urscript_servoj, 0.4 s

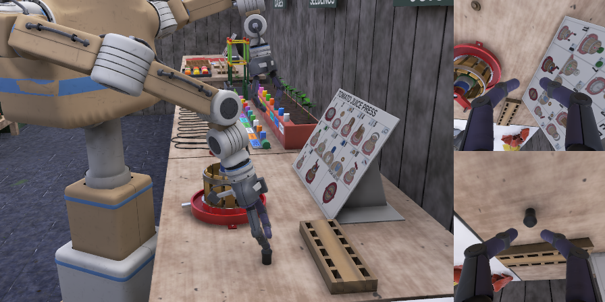R joints 81 5 -116 61 -48 -10 44, 522 -113 62, 33 8 -94, -25 97 -1, 34, tips 0 -26 146, 0 25 147. L joints 118 52 -116 124 -73 1 34, 376 320 254, 20 -2 -98, 57 81 10, 30, tips 0 23 146, 0 -23 146. Torso joints 593. Base. Camera 802 -899 533, -40 86 -31, 91 42 -2
servoj([1.4055, 0.0799, -2.0253, 1.0586, -0.8300, -0.1823, 0.7646]) # right
rq_move(186) # right
set_thumb([0.000, -0.026, 0.146]) # right
set_index([0.000, 0.025, 0.147]) # right
servoj([2.0617, 0.9064, -2.0169, 2.1561, -1.2673, 0.0253, 0.5933]) # left
rq_move(195) # left
set_thumb([0.000, 0.023, 0.146]) # left
set_index([0.000, -0.023, 0.146]) # left
set_torso([0.593])
set_base([0.000, 0.000, 0.0000])

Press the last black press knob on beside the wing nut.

servoj([1.3856, 0.0697, -2.0320, 1.0278, -0.8136, -0.1790, 0.7501]) # right
rq_move(185) # right
set_index([0.000, 0.024, 0.147]) # right
rq_move(196) # left
set_index([0.000, -0.022, 0.146]) # left
set_base([0.000, 0.000, 0.0003])
